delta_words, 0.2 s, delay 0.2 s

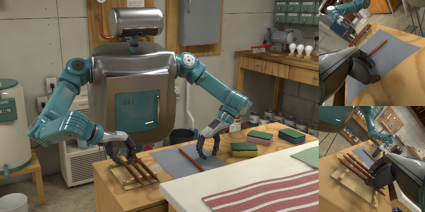R -121 498 997, 26 96 14, 85 -29 44, 18, tips 15 30 124, 21 63 125, 4 63 125. L 182 545 1136, 0 100 0, 90 0 43, 32, tips 15 -23 124, 21 -71 125, 4 -70 125. Base. Camera 560, 0 30 95, 100 1 0

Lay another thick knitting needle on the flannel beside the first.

R right 10 down 23 away 4 tipaway 0 open 1t500500500i500501501m500500500 L down 2 tipaway 0 open 1t499500500i500500500m500501500 B500500500
